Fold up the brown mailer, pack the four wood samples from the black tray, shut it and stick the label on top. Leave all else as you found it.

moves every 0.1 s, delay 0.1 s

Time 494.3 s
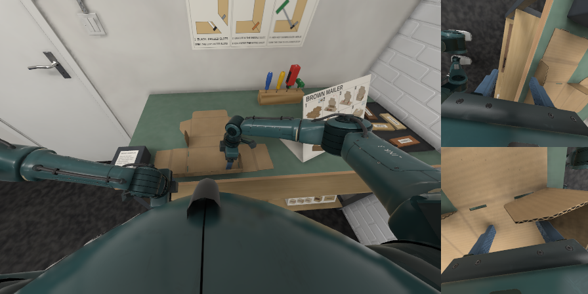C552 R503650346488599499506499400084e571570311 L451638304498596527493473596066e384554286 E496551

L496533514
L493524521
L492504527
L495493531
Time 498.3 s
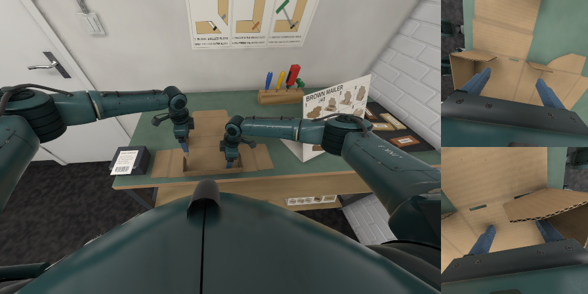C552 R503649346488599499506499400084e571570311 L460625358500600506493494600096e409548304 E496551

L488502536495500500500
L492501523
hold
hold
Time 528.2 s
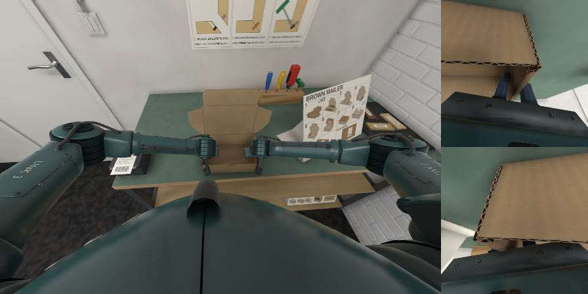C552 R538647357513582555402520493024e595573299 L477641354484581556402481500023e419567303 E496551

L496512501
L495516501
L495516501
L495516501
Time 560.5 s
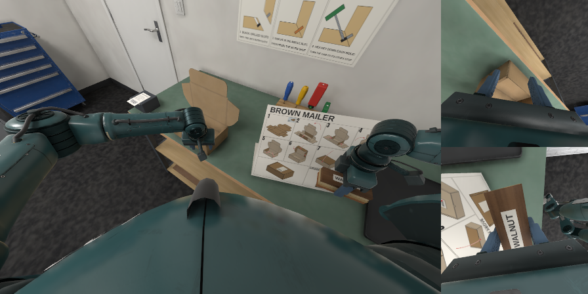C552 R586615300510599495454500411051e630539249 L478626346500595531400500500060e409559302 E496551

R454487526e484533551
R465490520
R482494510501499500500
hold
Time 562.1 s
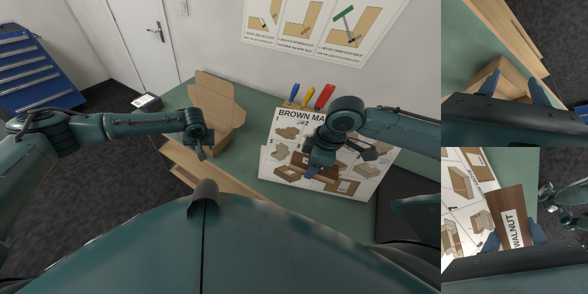C552 R567609311509599496455500411051e624554269 L478626346500595531400500500060e409559302 E496551

B518530500
B520533500
B521535500
B522537501
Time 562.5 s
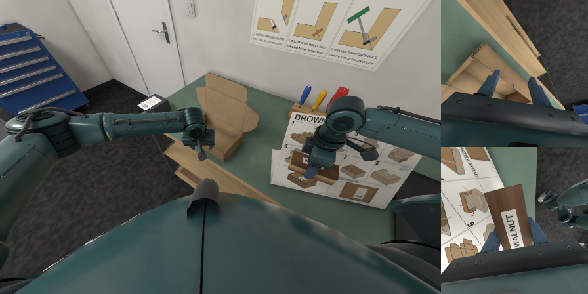C552 R567609311509599496455500411051e624554270 L478626346500595531400500500060e409559302 E496551

B523538500
R500499500 B524539500
B524539500
B525540501
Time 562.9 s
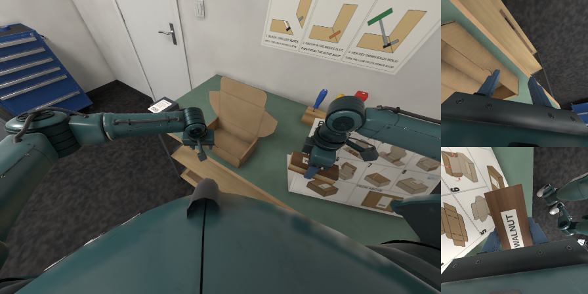C552 R567609311509599496455500411051e624554269 L478626346500595531400500500060e409559302 E496551

B524540501
B524539501
B523537500
B522536500
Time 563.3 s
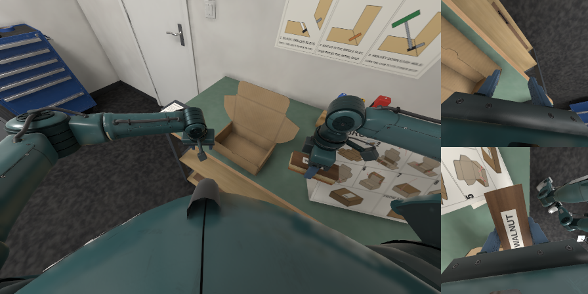C552 R567609311510599496455500411051e624554269 L478626346500595531400500500060e409559302 E496551

B521534500
B520532500
B518529500
B516527501
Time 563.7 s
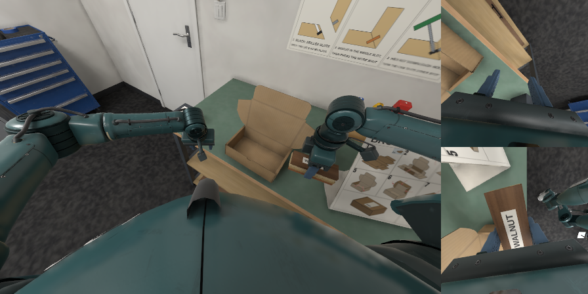C552 R567609311510599496455500411051e624554269 L478626346500595531400500500060e410559302 E496551

B514524501
B512520500
B510516500
B507512500
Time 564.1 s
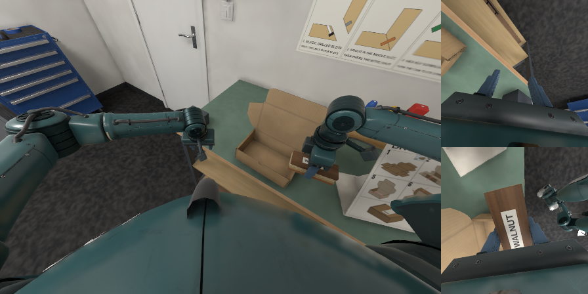C552 R567609311510599496455500411051e624554269 L478626346500595531400501500060e410559302 E496551

B505508500
B503504500
hold
hold
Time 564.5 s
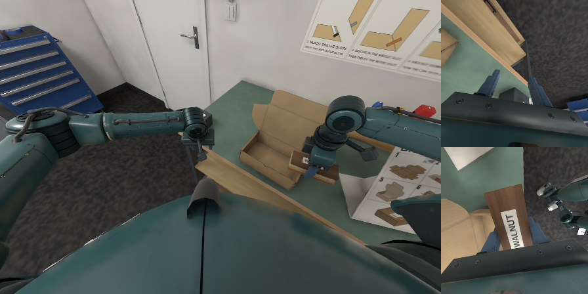C552 R567609311510599496455500411051e624554269 L478626346500595531400500500060e409559302 E496551

hold
hold
R498500503
R492505517500503500500
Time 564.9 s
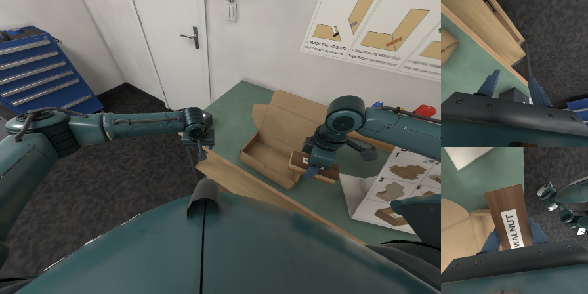C552 R567609311509599496455500411051e624554269 L478626346500595531400500500060e409559302 E496551

R484510532500507500500
R479512541500508500500
R478512542500508500500
R479513541501508500500
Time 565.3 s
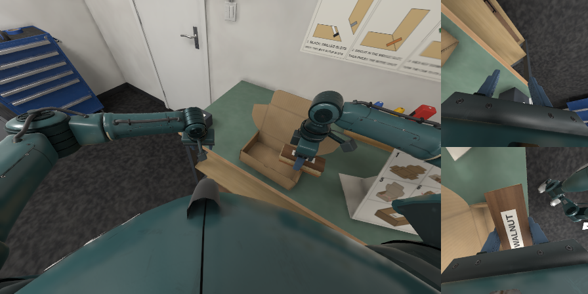C552 R562613322509599494448500414051e617560279 L478626346500595531400500500060e409559302 E496551

R480515540501508500500
R483522534501507500500
R488531527501505500500
R494538516
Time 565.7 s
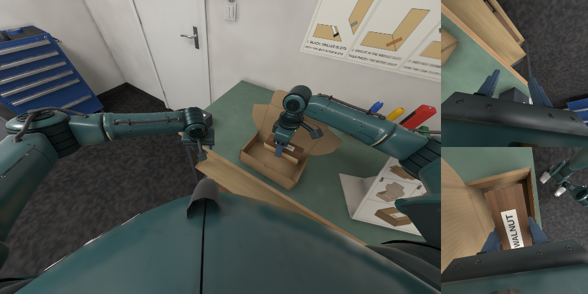C552 R553620338509599493439500421051e606567292 L478626346500595531400500500060e409559302 E496551

R498542507500501500500
R500543502
R501542501e494512498
R501533500
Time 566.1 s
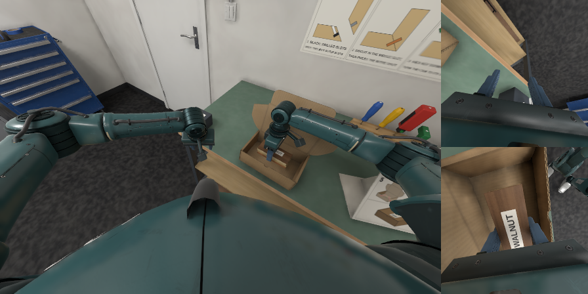C552 R552637342508599493437500422051e600574293 L478626346500595531400500500060e409559302 E496551

R501522501
R500514500
R500511500
hold
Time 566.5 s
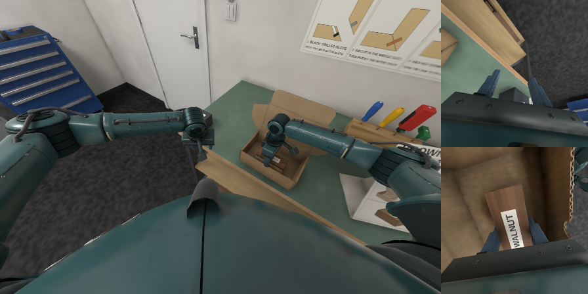C552 R552648343508599493437500422051e598577293 L478626346500595531400500500060e409559302 E496551

hold
R500502500
hold
R500500500
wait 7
R500500500500500500510 L499499500500502500496
R500501500500500500505 L492493502500512500500
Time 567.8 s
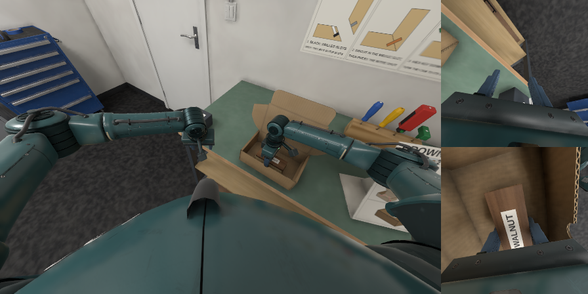C552 R552649343508599493437500422051e598578292 L478626346500595531400500500060e409559302 E496551

R500500500500500500513 L484486503499523499496
R500493499 L480481504499529499500
R500483499500500500506 L481481504499530499496
R499468499 L481481504499531499500
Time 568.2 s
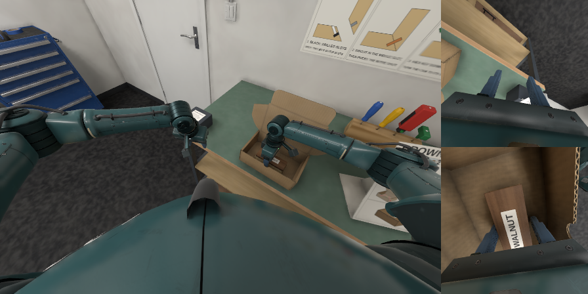C552 R552648342508599493437500422066e598577292 L473621347509595529404501527054e401555299 E496551

R498454498 L480482504499531499497
R496447498501500500500 L479482504499531499500
R494448499501499501491 L480482504499530499497
R487450501503496504500 L481482504499530500500e491491494
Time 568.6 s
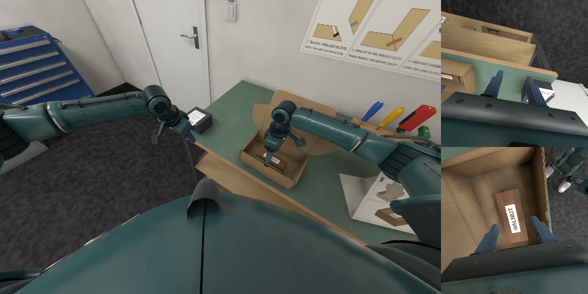C552 R551631342508599494437500422069e602572293 L465613349522595521425503566047e392551294 E496551

R480451503505493507488 L480482504499531500496e494491496
R475453504506491509500 L480482503499531499500e496492498
R476456505506491508500 L481484503499529499500
R484472503504494505500 L489490502499518500500
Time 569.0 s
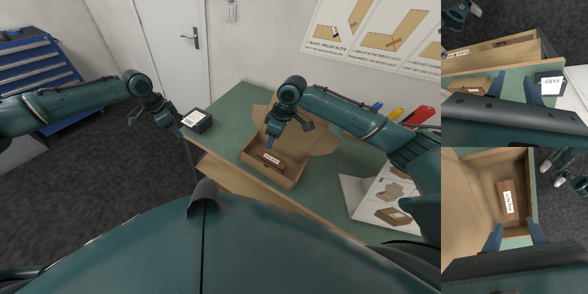C552 R544610343499600501444501417050e603566295 L456605350530595508461505592040e389548291 E496551

L497495501500507500500
hold
hold
hold
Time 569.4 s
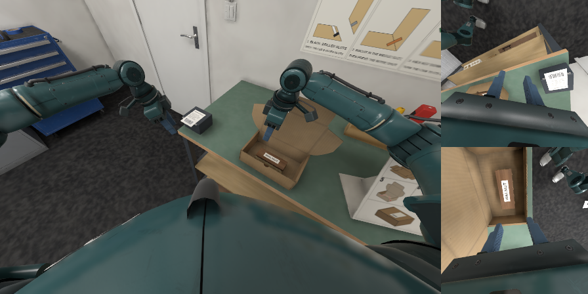C552 R540603343495600505449501414050e602564297 L453602351531595502476505597040e389546291 E496551

hold
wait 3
B500501497
B501505489
R500500501 B502510478
